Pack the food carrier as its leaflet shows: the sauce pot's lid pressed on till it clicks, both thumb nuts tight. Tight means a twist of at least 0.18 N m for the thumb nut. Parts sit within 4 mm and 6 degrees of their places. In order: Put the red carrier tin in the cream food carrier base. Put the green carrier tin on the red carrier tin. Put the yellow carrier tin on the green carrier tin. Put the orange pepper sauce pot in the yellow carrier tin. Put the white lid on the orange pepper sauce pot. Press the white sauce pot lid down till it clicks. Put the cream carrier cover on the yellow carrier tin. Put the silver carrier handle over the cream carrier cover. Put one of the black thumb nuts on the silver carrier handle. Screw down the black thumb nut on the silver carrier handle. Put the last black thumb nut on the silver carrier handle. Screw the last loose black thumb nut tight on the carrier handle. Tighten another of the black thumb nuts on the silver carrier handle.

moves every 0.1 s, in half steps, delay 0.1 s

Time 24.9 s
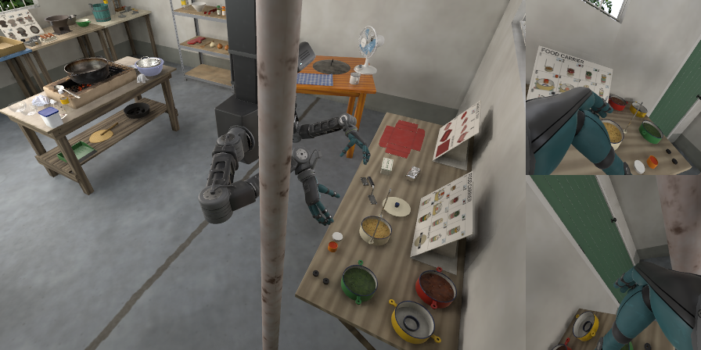C542 R556707437580556477464513408096t515488623i521606624m504606625r487607622e455684420 L602738548458553426416507553096t515512623i521394624m504394625r487393622e538762640

hold
B499500497
B498500491
B496500482
B494500472
B492500462
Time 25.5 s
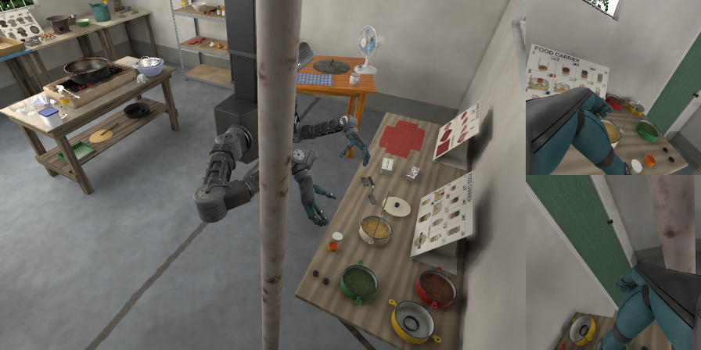C542 R548707434578556473459513410096t515488623i521606624m504606625r487607622e447684422 L600738543454553428418507557096t515512623i521394624m504394625r487393622e541762638

B490499454
B487499446
B485499439
B484497433
B483496428
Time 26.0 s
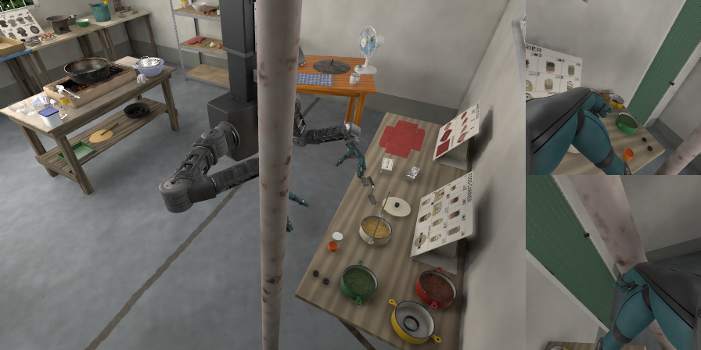C542 R510708426570556455440513421096t515488623i521606624m504606625r487607622e413684435 L586738519439553441434507575096t515512623i521394624m504394625r487393622e549762627

B482495424
B481494421
B481493418
B482491417
B482490417
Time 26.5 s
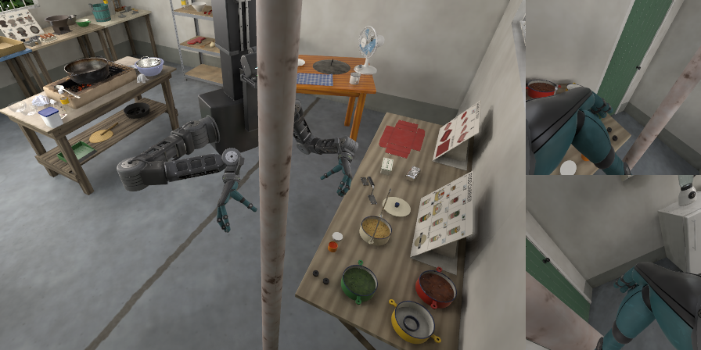C542 R463708425555556438421513440096t515488623i521606624m504606625r487607622e368684463 L561738495425553460457507590096t515512623i521394624m504394625r487393622e555762607

B483490419
B484489421
B486488424
B487488429
B489489434
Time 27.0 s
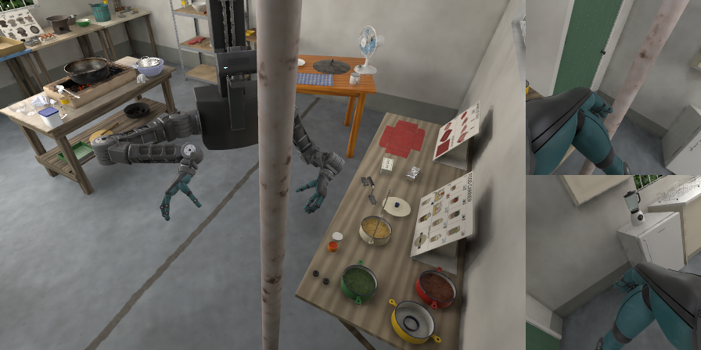C542 R409707437534556424406513468096t515488623i521606624m504606625r487607622e333684499 L523738473417553485486507599096t515512623i521394624m504394625r487393622e553762584

B491490440
B493491448
B494492456
B495493464
B497495473
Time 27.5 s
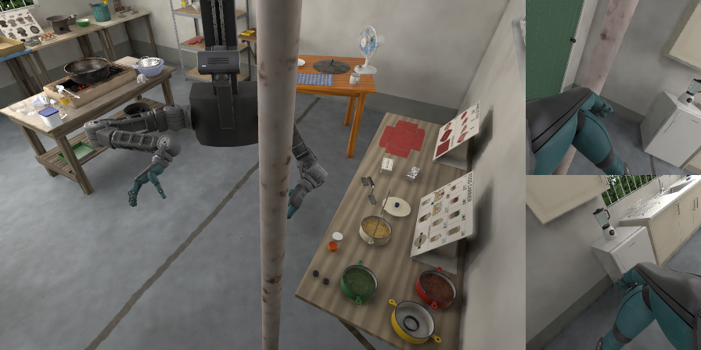C542 R381708450520556420402513484096t515488623i521606624m504606625r487607622e316684526 L500738466415553499503507600096t515512623i521394624m504394625r487393622e548762569

B498497483
B499498492
hold
hold
hold
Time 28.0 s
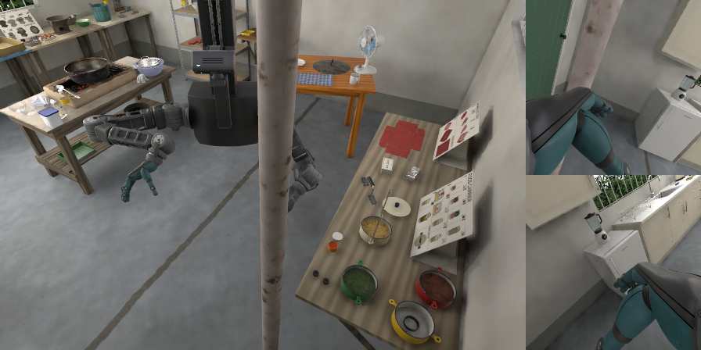C542 R378707451518556419402513486096t515488623i521606624m504606625r487607622e313684531 L497738465415553501506507600096t515512623i521394624m504394625r487393622e547762566

hold
hold
L525498492500494494500t500497501i500503501m500504500r500504500
L552498485498486488500t500489501i500512501m500512500r500512500
L577496479498480482500t500488501m500512500r500512500
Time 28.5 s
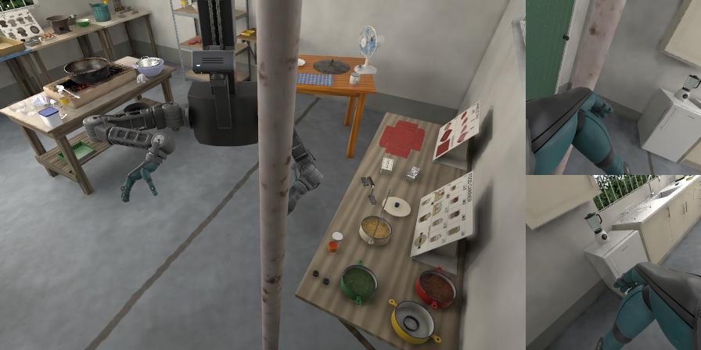C542 R378707451518556419402513487096t515488623i521606624m504606625r487607622e313684531 L502738463418556496501508600093t515507624i521400626m504399625r487399622e549761566

L593496476499476479500t500488500i500511500m500512500r500512500
L598494472499474477500t500489500i500511500m500512500r500512500
L600494471497474478500t500488500i500512500m500512500r500512500
L600494471496474476500t500488500i500511500m500512500r500512500
L598496472498474475500t500489500i500511500m500512500r500512500
